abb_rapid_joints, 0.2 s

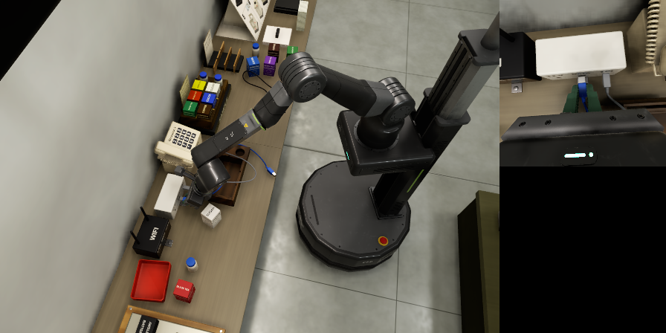R joints -15 62 56 155 -40 51, 764 191 39, 46 -16 -87, -34 -94 -1, 14. Torso joints 465. Base. Camera 627 832 1253, -6 -52 -85, -99 11 0
MoveAbsJ [-15.3,61.8,55.9,155.1,-40.3,51.1], vmax, fine, tool0;
g_MoveTo 13.7;
Set_torso [464.7];
Set_base [0.0,0.0,0.0];

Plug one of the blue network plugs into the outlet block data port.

MoveAbsJ [-15.0,62.2,55.1,155.4,-40.7,50.6], vmax, fine, tool0;
g_MoveTo 4.7;
Set_base [-0.1,0.0,0.0];
